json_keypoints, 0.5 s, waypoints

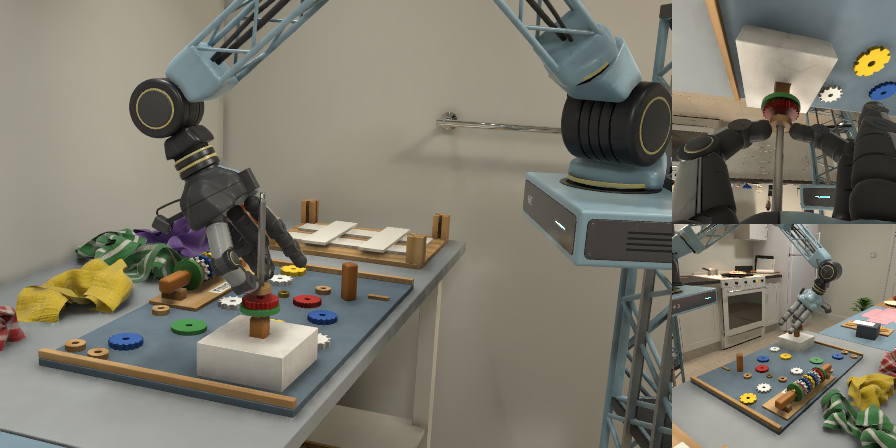R 611 229 917, -49 10 -86, -21 -98 1, 21, tips 0 -27 159, 30 108 170, 0 17 159, -30 100 174. Camera 495 1294 1243, 1 -98 -22, -100 -2 4
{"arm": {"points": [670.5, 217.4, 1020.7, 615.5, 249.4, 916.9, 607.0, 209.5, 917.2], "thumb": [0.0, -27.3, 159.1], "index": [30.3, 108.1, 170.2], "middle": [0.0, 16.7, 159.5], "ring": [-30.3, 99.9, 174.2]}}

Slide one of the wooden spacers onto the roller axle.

{"arm": {"points": [670.2, 217.6, 1011.6, 614.2, 242.5, 907.6, 608.8, 216.9, 907.7], "thumb": [0.0, -25.1, 157.7], "index": [30.3, 109.2, 169.2], "middle": [0.0, 14.2, 158.5], "ring": [-30.3, 99.8, 174.3]}}
